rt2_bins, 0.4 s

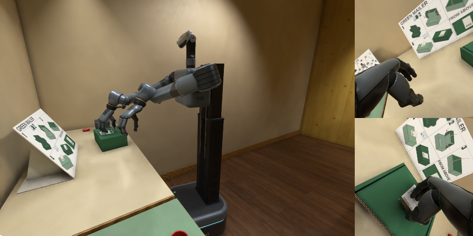R 609 -56 101, -10 -28 -95, 87 45 -22, 36, tips 17 18 123, 26 69 124, 6 72 125, -15 72 121. L 484 238 172, 0 -1 -100, -89 -45 1, 50, tips 17 -14 124, 27 -80 125, 6 -80 125, -16 -81 121. Base. Camera 493 1060 440, -30 -92 -25, -95 31 -1

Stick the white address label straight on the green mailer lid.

0 128 128 128 128 128 128 81 126 113 126 128 128 128 128 128 128 128 128 128 128 128 128 128 128 128 124 128 128 128 128 128 128 128 128 128 128 128 128 128 128 128
